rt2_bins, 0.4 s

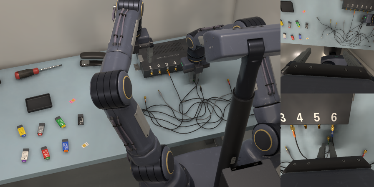R 550 -108 21, 0 0 -100, 8 -100 0, 12. L 392 183 347, 0 0 -100, 0 -100 0, 110. Camera -687 410 1446, 64 -15 -75, -24 -97 -1

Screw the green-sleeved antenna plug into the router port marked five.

0 128 126 123 128 128 128 227 128 128 128 128 128 128 0
